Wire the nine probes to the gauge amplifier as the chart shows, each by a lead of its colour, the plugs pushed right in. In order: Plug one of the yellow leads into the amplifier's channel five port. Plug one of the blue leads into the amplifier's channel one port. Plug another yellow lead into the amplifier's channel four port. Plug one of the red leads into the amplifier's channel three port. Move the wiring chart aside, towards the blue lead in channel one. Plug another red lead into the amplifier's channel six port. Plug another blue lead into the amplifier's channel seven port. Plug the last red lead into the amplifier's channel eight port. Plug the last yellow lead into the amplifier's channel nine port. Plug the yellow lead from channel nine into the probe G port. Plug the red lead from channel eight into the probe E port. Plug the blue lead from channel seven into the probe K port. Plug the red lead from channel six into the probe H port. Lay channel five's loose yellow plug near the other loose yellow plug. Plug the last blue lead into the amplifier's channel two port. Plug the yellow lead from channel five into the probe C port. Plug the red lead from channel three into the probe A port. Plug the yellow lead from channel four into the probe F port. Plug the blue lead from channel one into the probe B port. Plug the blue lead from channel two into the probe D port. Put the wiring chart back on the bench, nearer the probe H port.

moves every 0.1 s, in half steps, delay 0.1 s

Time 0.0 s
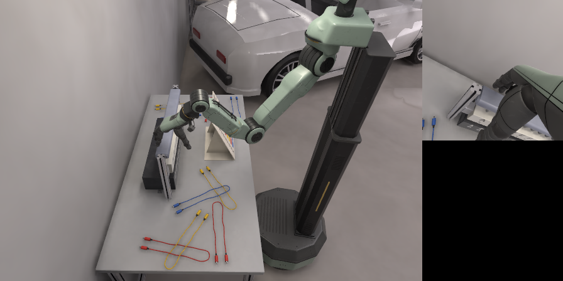C542 R455701466500600500402500518115t519487648i527625649m505626650r484626645e543703491

hold
Rm500498500
Ri497500500m500477498r500488501
Ri495500500m501448482r500451492
Ri493500499m502437455r502431465
Rm502456451r503443438
Rm502482466r504475447
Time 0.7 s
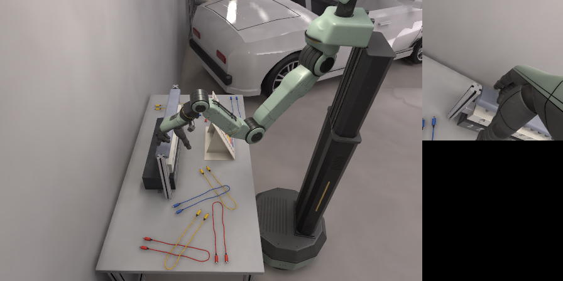C542 R455701466500600500402500518091t519487648i522623649m506571628r483574634e543703491

Rm501496487r501495472
Rm500498492
Rm500500494
Rm500500496 B500500503
B499500510
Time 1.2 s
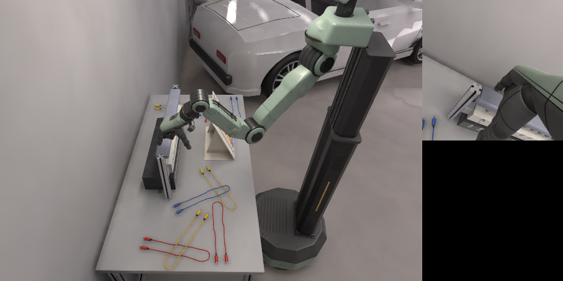C542 R455701466500600500402500518080t520487647i520621650m508552591r487548580e543703491

B497500520
R502500498 B495500530
R504498496 B494500538
B494500546
B493500552
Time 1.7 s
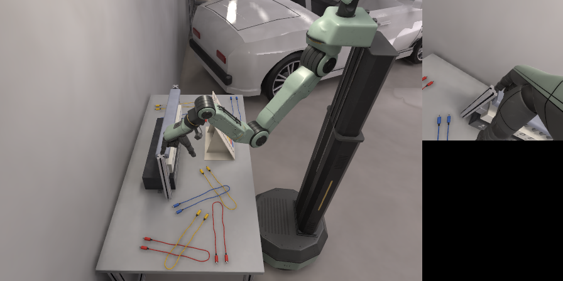C542 R462701451500600500400500509081t520487647i520621650m508553590r487548580e547703483

B492500557
R500500498 B491500561
B491499563
B491499563
B491499560
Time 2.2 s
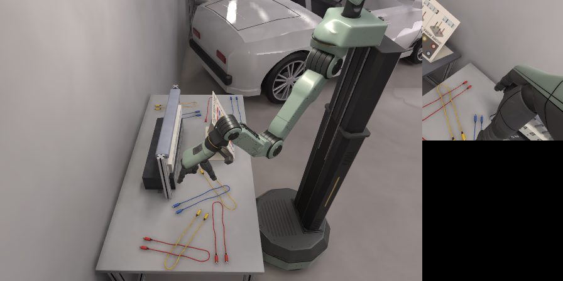C542 R486701415500600500401500487081t520487647i520621650m508553590r487548580e561702466

R500500502 B492499557
B493500553
R499500502 B493500547
B494500540
R499500502 B495500532
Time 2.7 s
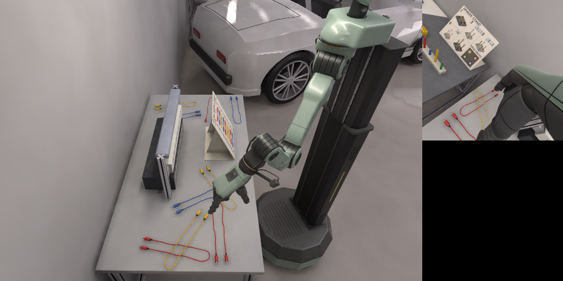C542 R515701387500600500406500466081t520487647i520621650m508553590r487548580e578703453

B497500523
R496500503 B498500513
hold
R496500503
hold
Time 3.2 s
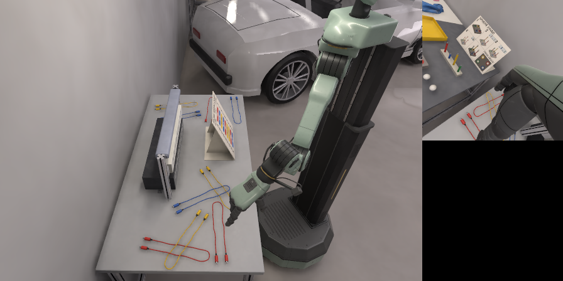C542 R527701379500600500409500459081t520487647i520621650m508553590r487548580e584703449

hold
hold
R497506510499506502500t500502501i500498500
R490514522498516504500t500506501i500495500
R485528542494528506500t500509501i500493500
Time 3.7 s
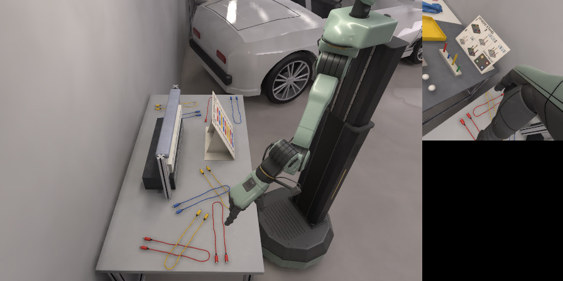C542 R526701380499600500408499461079t520487648i520619650m508553590r487548580e584703450

R478538558493540510500t500511501i500495499
R473548572492550511500t500509500
R472552578489554512500t500506499i500495499
R472556583489556512500t500504498i500493499
R471556584491556513500t500507500i500491495
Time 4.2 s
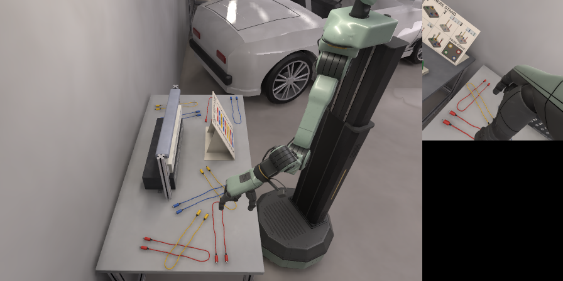C542 R519712397490599493401490500060t520502649i520608650m508553590r487548580e590713461

R473556585492556514500t500508499i500490489
R474556583492556514500t500509495i501491485
R475558584492556514500t501511487i502491486
R475556584492556514500t502511482i502492492
R475556584494556515500t502509486i502491497
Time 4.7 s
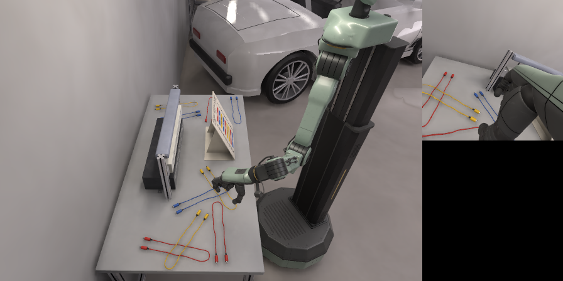C542 R511728420474596494417481552037t521516643i521591634m508553590r487548580e596721474

R477556585494556515500t501508492i501494499
R475556584492556516500t500509498i501494500
R474556583492556516500t500508500i500496500
R472556582490556515500t500506500
R471556580490554515500t500501500
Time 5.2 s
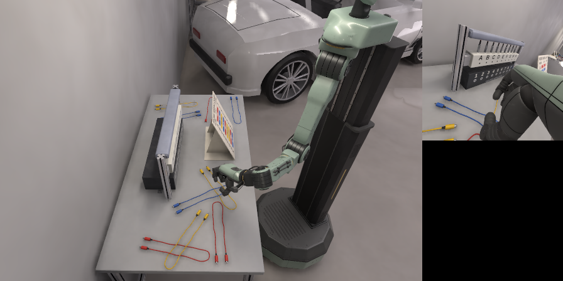C542 R503743444459591504459478588017t522530629i523580631m508553590r487548580e596724480

R471554580490554515500t500501500
R472552578488556514500t500498499i500498499
R474550579486556513500t500503498i501494498m500500498r500501497
R476550580488556514500t500501500i500499500m500500501r500500499
R480548580490556515500t500504499i500498499m500500499r500500499
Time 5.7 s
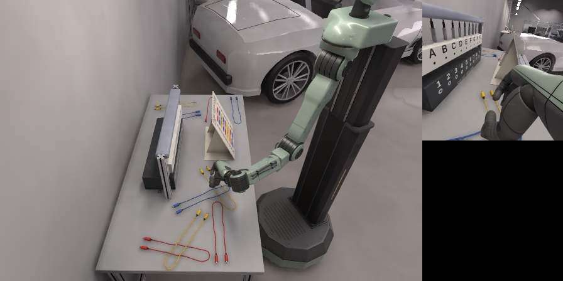C542 R495758467452586518513487598013t522533628i523577630m508553589r487548579e588722482

R483548579491554513500t500500501i500503501m500500501r500500501
R486546574492548511500r500500501
R488542566494540508500
R490534544497526505500
R490522519499510502500
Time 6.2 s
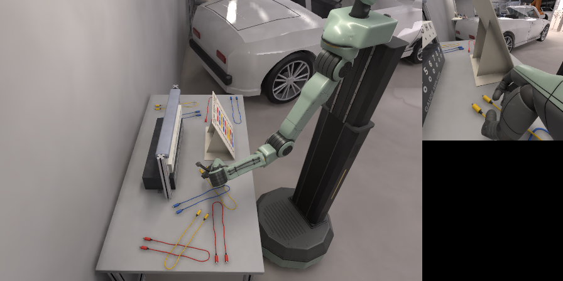C542 R490772489454582534558499581012t522534629i524578630m508552589r487548579e576717485

R494512506
hold
hold
hold
hold
R493506505
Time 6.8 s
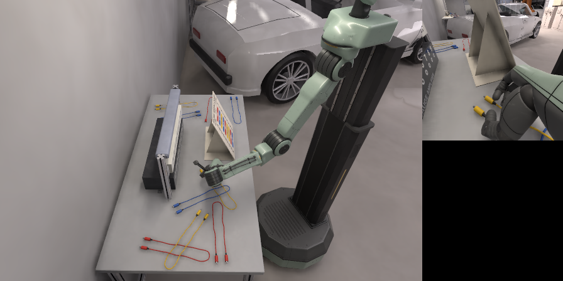C542 R489775492455582535562500579012t522534629i524579631m508552589r487548580e573716485

R485514515
R476526524500498500500
R472536526
R479534518
R492526507t500498500i499502500
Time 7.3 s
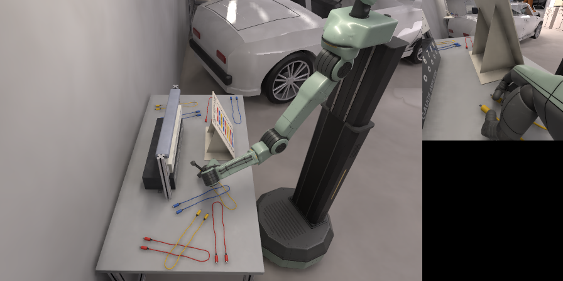C542 R484780497455582535561500579012t522534629i524579631m508552589r487548580e569713485

R499514502t500495500i499505500
Rt500491501i498509500
Rt500490502i498513501
Rt496490507i496516507
Rt497491510i496518513
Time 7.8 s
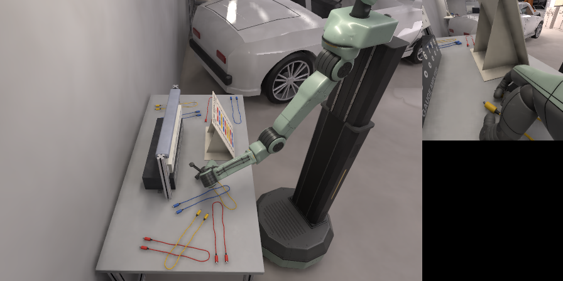C542 R483783498455582536561500579025t522525630i522586630m508552589r487548580e566712485

Rt496495508i496513512
Rt500496505i497512508
Rt500499502i498507504
R500514504t499499501
Rt497500500i498507502
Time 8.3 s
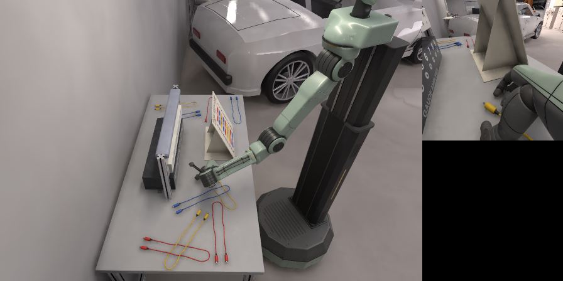C542 R483782497455582536561499579040t520516641i520598643m508552589r487548580e566711484

R500514504t500498500
Rt500497501i498506501
R499512506
R499510506i498505500
R500508504t500499500
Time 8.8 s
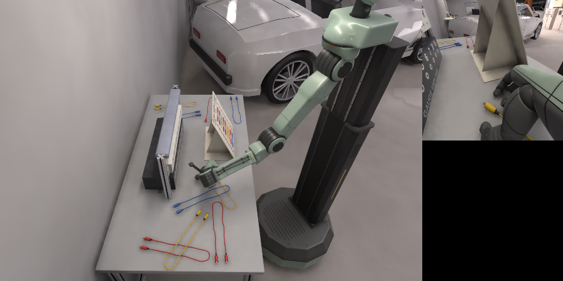C542 R483782497455582536562499579041t519515641i519599645m508552589r487548580e566711484

R503506504t500501497i499501498
R503500504t502506491i502495492
R504492500t503509488i503491487
R506478492t502510491i503489489
R514472487t501510496i502490495
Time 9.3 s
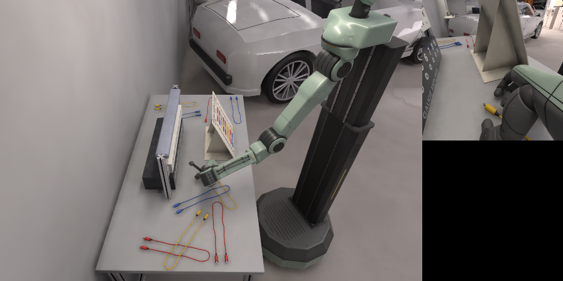C542 R483781498455582535561500579033t521521633i521593636m508552589r487548580e568713485

R520474483t500508499i501490499
R522480480i500495500
R518488483t500503500i500496500
R513494489t500500499
R506498494t500501500i500498500
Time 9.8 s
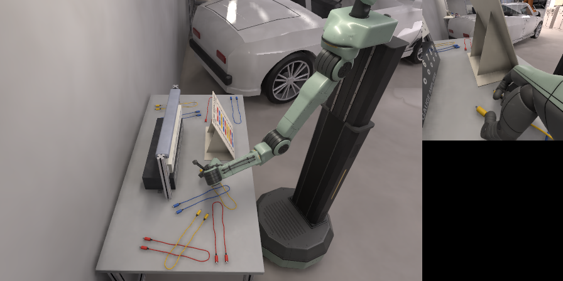C542 R488775493455582535561500579015t522532629i523581631m508552589r487548580e573716485

Rt501500499i501497499
Rt501508497i502490496m500500497r500500497
R499500502t500501500i500499500m500500501r499500500
R498500504i499503501m500500501r500500501
R494504508
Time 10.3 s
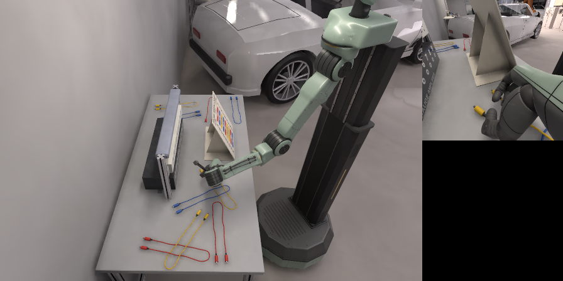C542 R489775492455582535561500579007t523537627i524573629m508552588r487548578e574716485

R486512513
R476528519
R472538523
R481536519
R492526507t500498500i500502500
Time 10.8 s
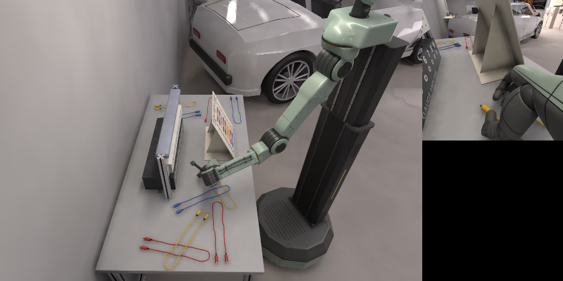C542 R484781497455582535561500579012t522534629i523578630m508552590r487548580e568713485

R499512502t500495500i499506500
Rt500492500i499509500
Rt499490502i498510502
Rt498489508i498509507
Rt496490512i497509511
